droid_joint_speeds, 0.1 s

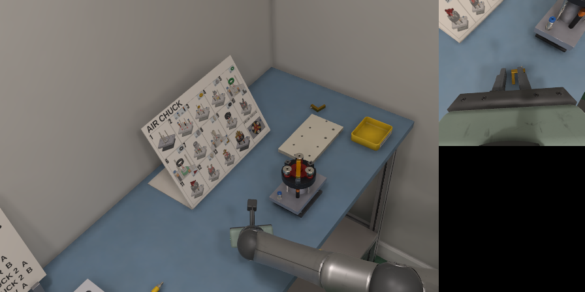R joints -81 54 -55 87 -3 40 77, 577 352 50, 62 -33 -71, -48 -88 -1, 24. Torso joints 435. Base. Camera -197 790 1256, 64 -31 -70, -51 -85 -9

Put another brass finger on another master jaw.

[0.01, 0.15, 0.02, 0.01, 0.03, -0.05, 0.09, 0.78, 0.000, 0.000, 0.000, 0.00]
